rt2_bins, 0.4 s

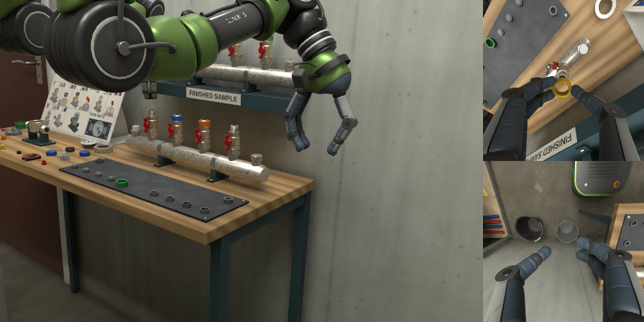R 378 -334 195, 0 0 -100, -8 100 0, 37, tips 0 -28 146, 12 27 147, -12 27 147. L 578 306 198, 0 0 -100, 76 65 0, 21, tips 0 19 145, 12 -19 147, -12 -20 146. Base. Camera -298 -688 375, 77 58 -28, 61 -79 3

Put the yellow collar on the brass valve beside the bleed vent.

0 128 128 128 128 128 128 180 128 128 128 128 128 128 128 128 128 129 128 108 128 128 128 243 128 128 128 128 128 128 128 128 128 128 128 128
